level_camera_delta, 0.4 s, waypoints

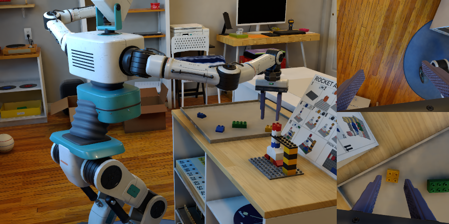R 420 569 1611, 0 100 0, -93 0 38, 50. L -350 402 2231, 0 100 0, 67 0 -74, 128. Base. Camera 640, -1 32 95, 100 3 0

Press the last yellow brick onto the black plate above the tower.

R500545498500501500500 L500500500 B500500500
